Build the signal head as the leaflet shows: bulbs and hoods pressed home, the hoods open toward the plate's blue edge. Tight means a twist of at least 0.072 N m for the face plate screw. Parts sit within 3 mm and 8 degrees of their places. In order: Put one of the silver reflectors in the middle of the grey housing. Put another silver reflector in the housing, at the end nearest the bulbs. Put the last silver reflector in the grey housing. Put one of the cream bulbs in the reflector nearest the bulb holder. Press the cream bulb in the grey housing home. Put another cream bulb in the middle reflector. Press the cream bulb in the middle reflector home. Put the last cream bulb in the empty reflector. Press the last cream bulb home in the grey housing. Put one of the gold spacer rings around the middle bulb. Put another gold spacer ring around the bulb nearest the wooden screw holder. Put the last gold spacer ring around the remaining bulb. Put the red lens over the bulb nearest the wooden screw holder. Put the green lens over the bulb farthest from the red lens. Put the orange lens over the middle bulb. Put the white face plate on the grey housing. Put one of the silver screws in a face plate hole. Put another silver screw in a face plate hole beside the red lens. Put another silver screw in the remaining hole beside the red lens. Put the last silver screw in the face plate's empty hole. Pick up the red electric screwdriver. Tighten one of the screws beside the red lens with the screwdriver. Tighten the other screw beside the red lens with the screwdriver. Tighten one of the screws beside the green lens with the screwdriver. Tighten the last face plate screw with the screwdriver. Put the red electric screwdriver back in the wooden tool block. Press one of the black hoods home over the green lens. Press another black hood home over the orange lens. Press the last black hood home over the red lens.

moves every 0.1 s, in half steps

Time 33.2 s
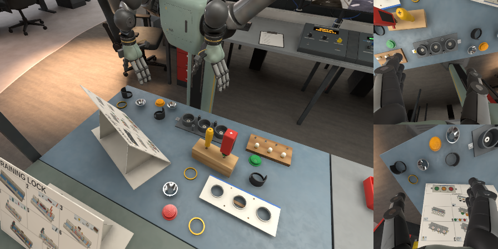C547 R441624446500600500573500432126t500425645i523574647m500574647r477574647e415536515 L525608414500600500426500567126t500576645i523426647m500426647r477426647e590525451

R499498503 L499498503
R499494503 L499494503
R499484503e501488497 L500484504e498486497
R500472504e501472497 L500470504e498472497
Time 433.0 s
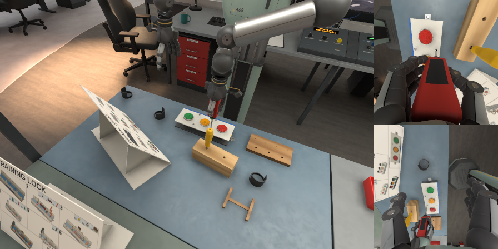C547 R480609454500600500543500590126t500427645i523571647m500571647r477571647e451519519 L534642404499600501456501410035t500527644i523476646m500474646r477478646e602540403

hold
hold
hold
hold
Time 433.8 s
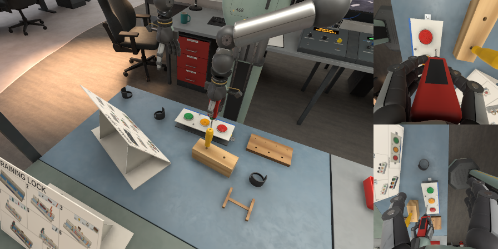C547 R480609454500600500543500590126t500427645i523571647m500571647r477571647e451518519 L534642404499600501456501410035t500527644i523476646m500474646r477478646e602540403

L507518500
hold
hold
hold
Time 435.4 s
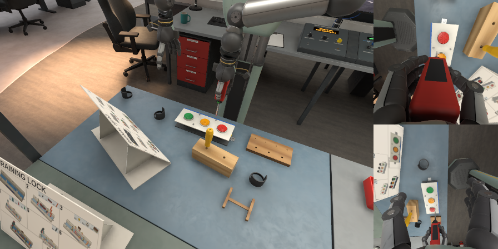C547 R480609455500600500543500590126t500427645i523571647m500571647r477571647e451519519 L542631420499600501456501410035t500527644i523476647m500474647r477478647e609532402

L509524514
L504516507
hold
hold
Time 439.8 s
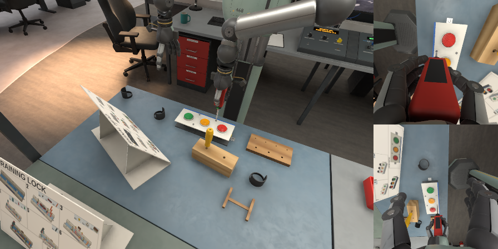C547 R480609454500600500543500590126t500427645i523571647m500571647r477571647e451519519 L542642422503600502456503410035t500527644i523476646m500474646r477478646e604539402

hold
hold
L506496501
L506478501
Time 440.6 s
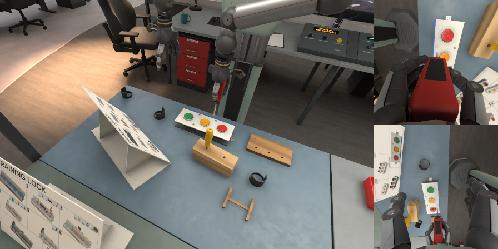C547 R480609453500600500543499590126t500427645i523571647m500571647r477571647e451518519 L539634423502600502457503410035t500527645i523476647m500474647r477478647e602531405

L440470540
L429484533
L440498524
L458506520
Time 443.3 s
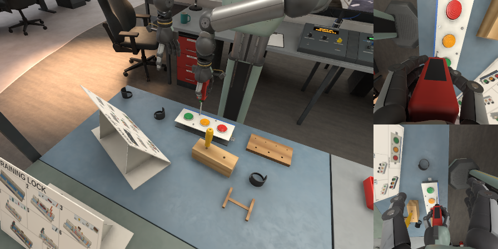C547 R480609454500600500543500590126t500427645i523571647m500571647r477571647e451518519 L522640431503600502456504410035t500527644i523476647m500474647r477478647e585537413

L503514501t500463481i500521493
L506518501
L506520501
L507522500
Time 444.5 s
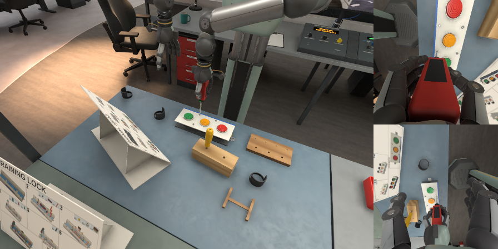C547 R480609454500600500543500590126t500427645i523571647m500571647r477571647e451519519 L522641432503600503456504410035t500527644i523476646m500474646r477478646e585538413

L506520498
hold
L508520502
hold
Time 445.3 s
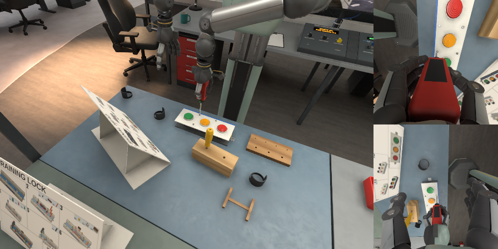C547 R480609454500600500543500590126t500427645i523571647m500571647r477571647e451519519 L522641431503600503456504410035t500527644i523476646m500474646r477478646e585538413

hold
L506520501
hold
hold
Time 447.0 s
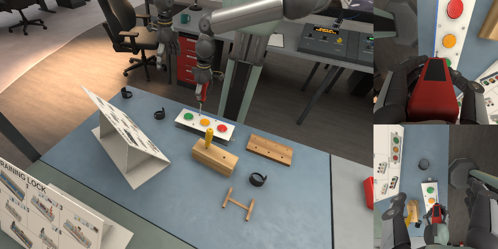C547 R480609454500600500544500590126t500427645i523571647m500571647r477571647e451519519 L522642431503600503458504409035t500527644i523476647m500474646r477479646e585538413

L502456492
L494438480
L480426454
L474448436
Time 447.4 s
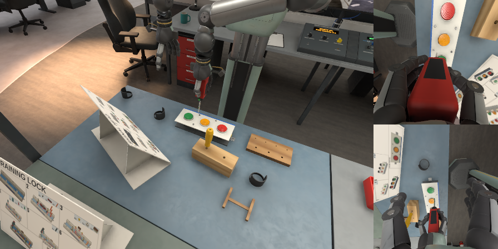C547 R479609454500600500543500590126t500427645i523571647m500571647r477571647e451518519 L520634427503600503457504410035t500527644i523476647m500474647r477478647e586532414

L470480434
L471496440
L482514464
L496522486
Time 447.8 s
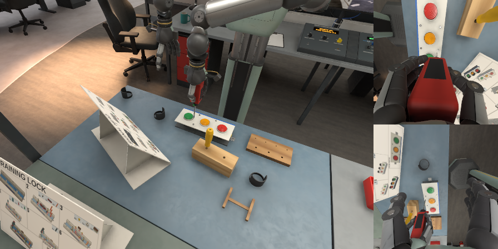C547 R479609454501600500544500590126t500427645i523571647m500571647r477571647e451519519 L513632413503600503456504410035t500527644i523476647m500474647r477478647e581533417

L504514500
hold
hold
hold
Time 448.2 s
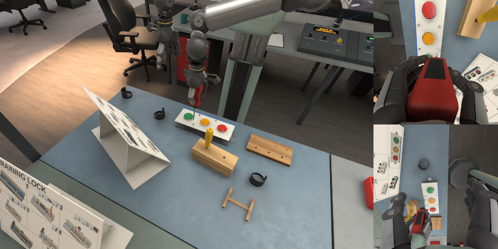C547 R480609454500600500543500590126t500427645i523571647m500571647r477571647e451518519 L514634413503600502456503410035t500527644i523476647m500474647r477478647e581534417

L503498501
hold
hold
hold
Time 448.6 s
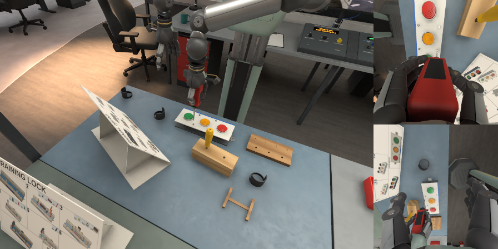C547 R479609454500600500544500590126t500427645i523571647m500571647r477571647e451518519 L514634413503600502456503410035t500527644i523476647m500474647r477478647e581534417

hold
hold
hold
L501508502500500496500
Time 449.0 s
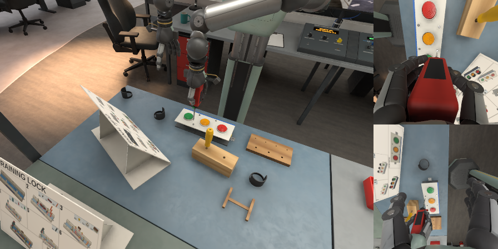C547 R480609454500600500543500590126t500427645i523571647m500571647r477571647e451518519 L514634413503600502456503410035t500527644i523476647m500474647r477478647e581534417

L500518500498500494500
L501518502
L503516501
L503514501
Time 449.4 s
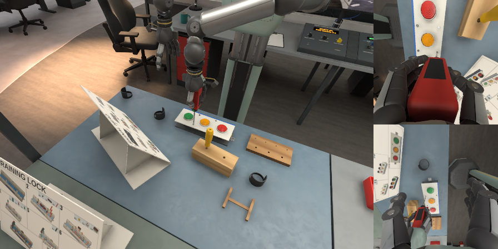C547 R479609454500600500544500590126t500427645i523571647m500571647r477571647e451518519 L513639413506600502456504410035t500527644i523476647m500474647r477478647e578537419

L506512501
L504512502
L504512502
L504514502
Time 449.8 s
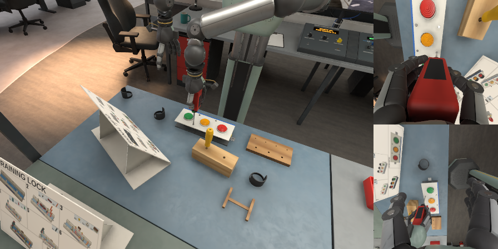C547 R480609454500600500543500590126t500427645i523571647m500571647r477571647e451518519 L513640413505600501456504410035t500527644i523476647m500474647r477478646e578539419

L506518501
L506518501
L506518501
hold
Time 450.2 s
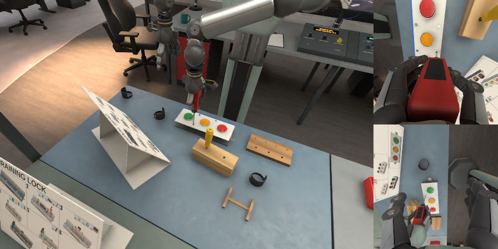C547 R480609454500600500544500590126t500427645i523571647m500571647r477571647e451519519 L513641413506600502456504410035t500527644i523476647m500474646r477478646e577539420

L507518503
hold
hold
L506518501
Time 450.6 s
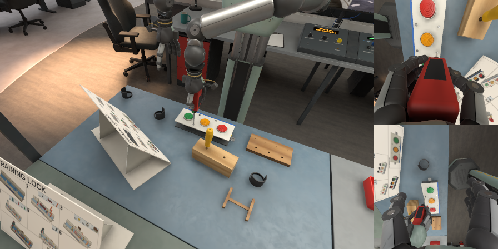C547 R480609454500600500544500590126t500427645i523571647m500571647r477571647e451519519 L513641413506600501456504410035t500527644i523476647m500474646r477478646e577539420

hold
L507518503
hold
hold
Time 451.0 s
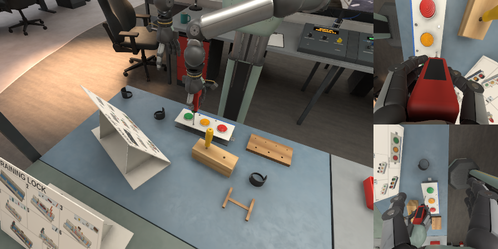C547 R480609454500600500543500590126t500427645i523571647m500571647r477571647e451519519 L513641413506600501456504410035t500527644i523476647m500474646r477478646e577539420

L506518501
hold
hold
hold
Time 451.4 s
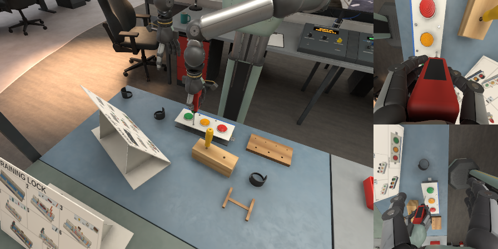C547 R480609454500600500543500590126t500427645i523571647m500571647r477571647e451519519 L513641413506600502456504410035t500527644i523476647m500474646r477478646e577539420

L507516503
hold
hold
L506516501
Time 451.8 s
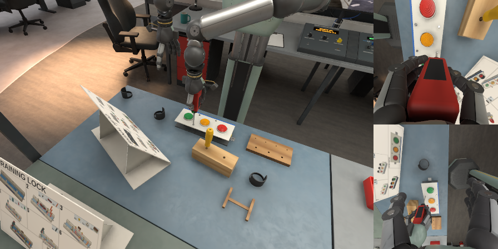C547 R480609454500600500543500590126t500427645i523571647m500571647r477571647e451519519 L513641413506600501456504410035t500527644i523476647m500474646r477478646e577540420

hold
L507516503
hold
L506516501
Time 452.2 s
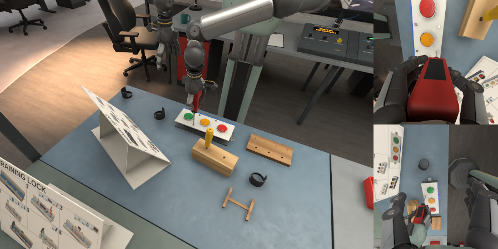C547 R480609454500600500543500590126t500427645i523571647m500571647r477571647e451519519 L513642413506600501456504410035t500527644i523476647m500474646r477478646e577540420

L506516501
hold
hold
L507516503
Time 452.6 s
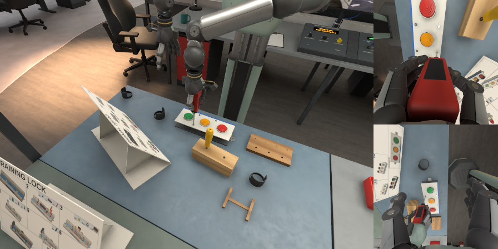C547 R480609454500600500543500590126t500427645i523571647m500571647r477571647e451519519 L513642413506600501457504410035t500527644i523476647m500474646r477478646e577540420

L507518503
hold
hold
hold
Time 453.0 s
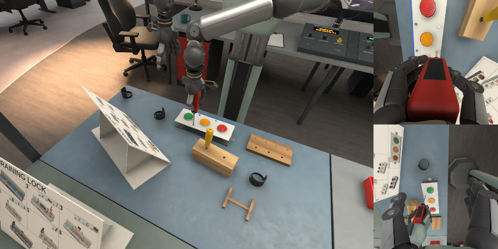C547 R480609454500600500543500590126t500427645i523571647m500571647r477571647e451518519 L513642413506600501458504409035t500527644i523476647m500474646r477478646e577540420

hold
hold
L508514502
L508498502
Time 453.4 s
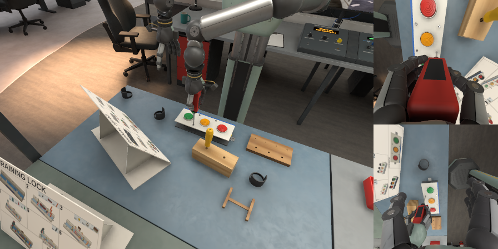C547 R480609454500600500544500590126t500427645i523571647m500571647r477571647e451519519 L513642413506600502458504409035t500527644i523476647m500474646r477478646e577540420

L508478502
L512454500
L518428495
L538408481498506501500
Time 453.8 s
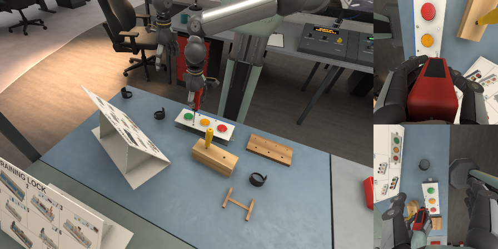C547 R479609453501600500543499590126t500427645i523571647m500571647r477571647e451519519 L514633411506600502457504410035t500527644i523476647m500474647r477478647e580536418

L563418469498508501500
L581454456500508500500e564460466
L586466438502506499500e571466467
L582474424502506499500e567474472
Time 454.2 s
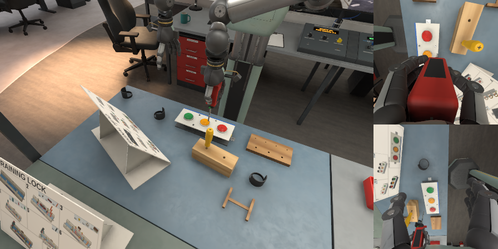C547 R480609454500600500543500590126t500427645i523571647m500571647r477571647e451518519 L530624402506600501453504412035t500527644i523476647m500474647r477478647e595525410

L573478413500508500500e555482479
L557482407500508500500e529492489
L540488399500506500500
L523500395500506500500
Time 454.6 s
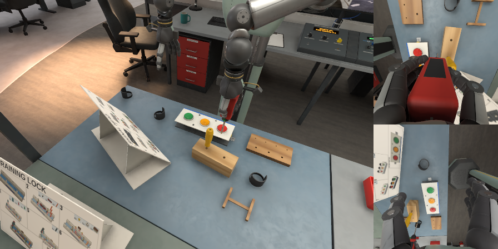C547 R480609454500600500543500590126t500427645i523571647m500571647r477571647e451519519 L542620381506600501448504415035t500527644i523476647m500474647r477478647e604522407

L515516400
L509530421497504499500
L504542447
L504542476498502501500
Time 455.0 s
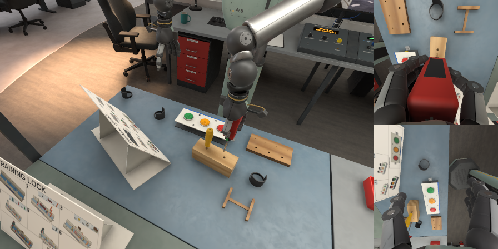C547 R479609454500600500543500590126t500427645i523571647m500571647r477571647e451519519 L544628362506600501446504416035t500527644i523476647m500474647r477478647e597531408

L506534494e486542497
L506518501
hold
hold
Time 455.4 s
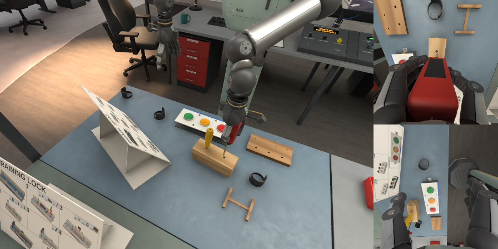C547 R480609454500600500543500590126t500427645i523571647m500571647r477571647e451518519 L544632362506600501445504416035t500527644i523476647m500474647r477478647e596536407

hold
hold
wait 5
L507498503498502497500
L509502504498504494500
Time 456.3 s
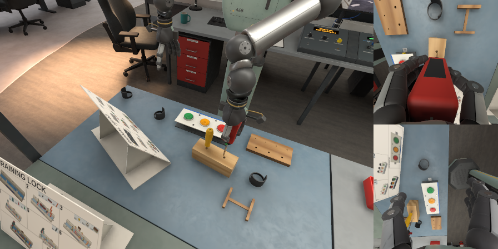C547 R480609454500600500543500590126t500427645i523571647m500571647r477571647e451518519 L544632362507600500445504417035t500527644i523476647m500474647r477478647e596536407

L507504503
L504506502
L504508502
L505508504
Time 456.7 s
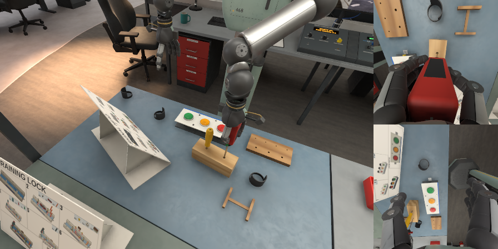C547 R479609454500600500544500590126t500427645i523571647m500571647r477571647e451518519 L545634362509600500444505417035t500527644i523476647m500474647r477478647e594537407

L504508502
L504508502
L504504502
hold
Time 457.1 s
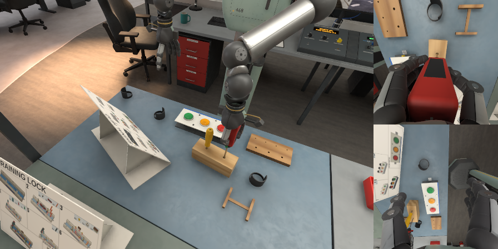C547 R480609454500600500543500590126t500427645i523571647m500571647r477571647e451518519 L545637362509600500444505417035t500527644i523476647m500474647r477478647e594538407

hold
hold
L505510504
L504522502
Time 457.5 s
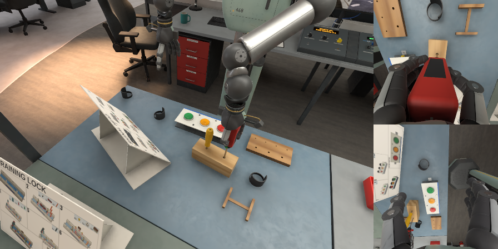C547 R480609454500600500543500590126t500427645i523571647m500571647r477571647e451518519 L545639362509600500444505417035t500527644i523476647m500474647r477478647e594539407

L504532502
L504536502e489544502
L504536502
L504532502
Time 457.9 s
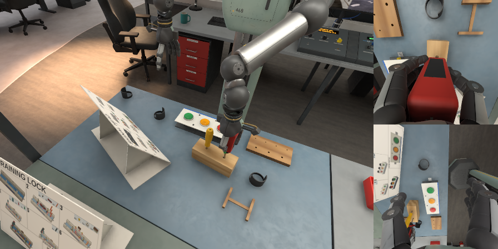C547 R480609454500600500544500590126t500427645i523571647m500571647r477571647e451519519 L545647362509600500444505417035t500527644i523476647m500474647r477478647e593546407

L504520502
L505514504
L504506502
L504504502
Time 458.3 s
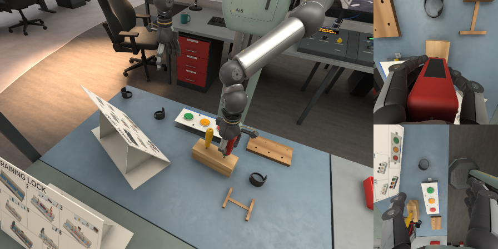C547 R480609454500600500543500590126t500427645i523571647m500571647r477571647e451519519 L545651362509600500444505418035t500527644i523476647m500474647r477478647e592549407

hold
hold
hold
L505498504t500480493i500511497m500512497r500511497
L505500504t500499500i500501500m500501500r500501500
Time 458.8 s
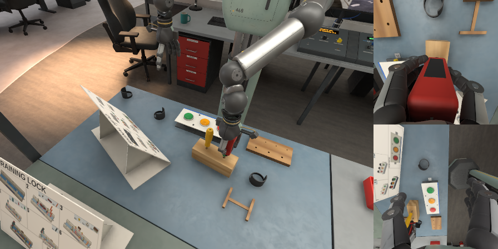C547 R480609454500600500543500590126t500427645i523571647m500571647r477571647e451519519 L545651362509600500444505418036t500528644i523476647m500474647r477478647e592550407

Lt500501500i500499500m500499500r500499500
hold
L504496502t500500499i500499500m500499500r500499500
L504494502i500499500m500499500r500499500
L504486502t500504500i500495500m500495500r500495500
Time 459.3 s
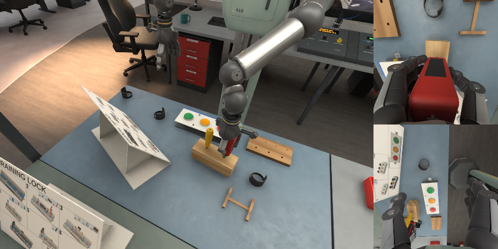C547 R480609454500600500543500590126t500427645i523571647m500571647r477571647e451519519 L545651362509600500444505418041t500530644i523474648m500472647r477476647e592550408

L504474502499500503500t500509500i500488499m500493499r500487499
L505456504499500506500t500514501i500485499m500490500r500483499
L507440503500500507500i500489499m500491500
L506418501500500507500t500507501r500493500
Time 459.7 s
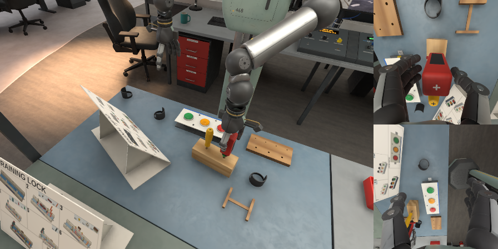C547 R480609454500600500543500590126t500427645i523571647m500571647r477571647e451519519 L545640362505600499444502417062t500542645i523460647m500462647r477460646e597543405

L507406503501500509500t500502500r500498500
L505406504t500499500
L505420504500500504500t500499500
L501438502
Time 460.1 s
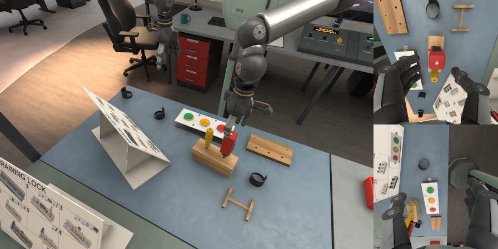C547 R480609454500600500543500590126t500427645i523571647m500571647r477571647e451519519 L545623362500600499444499417065t500543645i523459647m500460647r477459647e604531404

L503458501i500501500
L504478502
hold
hold
hold
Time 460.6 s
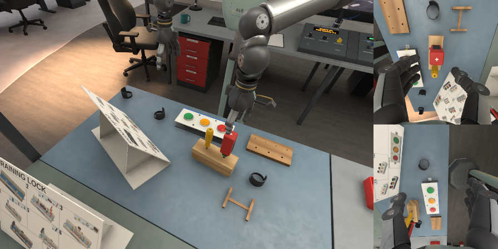C547 R480609454500600500543500590126t500427645i523571647m500571647r477571647e451519519 L545617362500600499444500417065t500542645i523460647m500460647r477459647e605528405

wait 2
Ri500505498r500505498
Rt500499500i500516493m500501500r500512495
Rt500498500i500520490m500502500r500524488
Rt500498500i500522488m500503500r500524487
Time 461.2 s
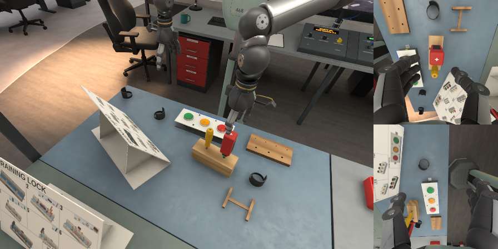C547 R480609454500600500543500590126t500426645i523583642m500572646r477582642e451519519 L545617362500600500444500417065t500542645i523460647m500460647r477459647e605528405

Ri500516490r500520488
Rt500499500r500511492
Ri500507494
hold
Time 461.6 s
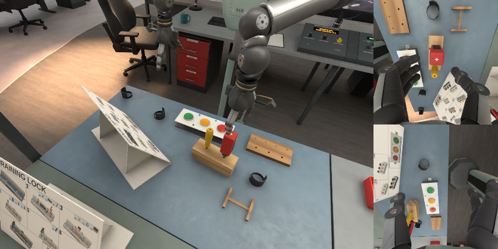C547 R480609454500600500543500590126t500424645i523599632m500574646r477602630e451519519 L545617362500600500444500417065t500542645i523460647m500460647r477459647e605528405

R501500502500502500500t500502500m500498500 L507498503
R492514505500508500500t500506500m500494500 L521496510
R480530510500518500500t500509500m500491500 L539492520
R467548516500534500500t500510500m500490500 L561490532
